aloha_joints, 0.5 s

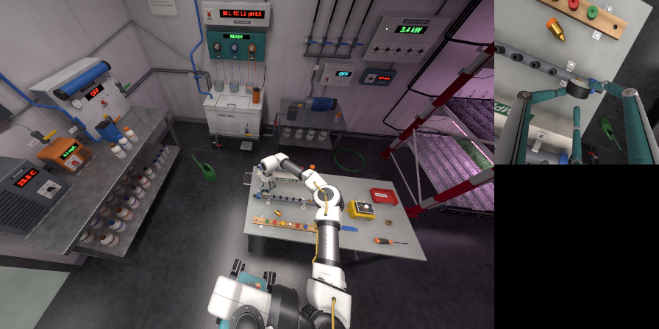R joints 97 4 -122 58 -66 68 135, 614 69 106, 0 0 -100, -4 100 0, 48, tips 0 -25 200, 36 13 201, -24 15 199. Torso joints 463. Base. Camera 55 19 1121, 57 18 -80, 30 -96 0
[1.693, 0.068, -2.129, 1.006, -1.154, 1.179, 2.354, 0.28, 0.000, -0.025, 0.200, 0.036, 0.013, 0.201, -0.024, 0.015, 0.199, 0.463, 0.000, 0.000, 0.000]

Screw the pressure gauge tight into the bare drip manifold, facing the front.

[1.683, 0.069, -2.104, 1.017, -1.179, 1.198, 2.077, 0.19, 0.000, -0.037, 0.200, 0.010, 0.016, 0.196, -0.026, 0.016, 0.199, 0.463, 0.000, 0.000, 0.000]
